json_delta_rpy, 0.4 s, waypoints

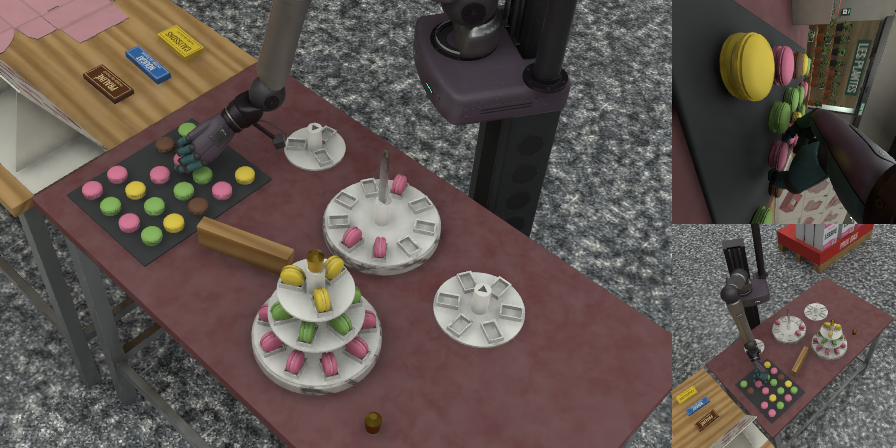R 664 2 23, 63 -44 -64, 57 82 0, 28, tips 15 17 125, 14 77 126, 6 44 74, -10 40 66, -21 39 59. Base. Camera 665 1454 1439, -15 -64 -75, -98 22 1

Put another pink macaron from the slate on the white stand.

{"arm": {"position": {"x": -0.7, "y": 0.7, "z": 7.3}, "grip": 0.09, "thumb": {"thumb_x": 0.5, "thumb_y": 8.2, "thumb_z": -0.9}, "index": {"index_x": 1.5, "index_y": -9.4, "index_z": -1.3}, "middle": {"middle_x": 0.0, "middle_y": 0.0, "middle_z": -1.0}, "ring": {"ring_x": 0.0, "ring_y": 0.0, "ring_z": -1.0}, "little": {"little_x": 0.1, "little_y": 0.5, "little_z": -1.0}}, "base": {"forward": 0.1, "left": -0.1, "turn_left": 0.0}}
